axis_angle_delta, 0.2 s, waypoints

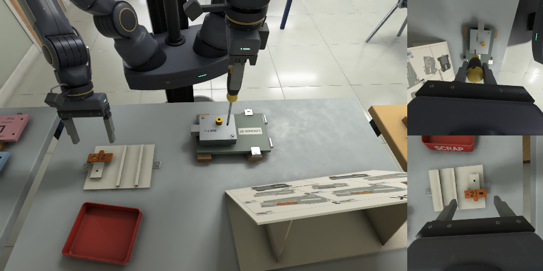R 449 -322 82, 40 -10 -91, -26 -97 0, 88. L 521 39 259, -1 -3 -100, -96 28 0, 33. Base. Camera 870 -126 582, -56 15 -82, 28 96 -2

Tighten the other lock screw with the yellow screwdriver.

right position: 0.0 0.0 0.0
left position: 1.2 0.8 -0.7; rotation: 0.00 0.00 1.00 28.5; gripper: 2.4
base: 0.0 0.0 0.0
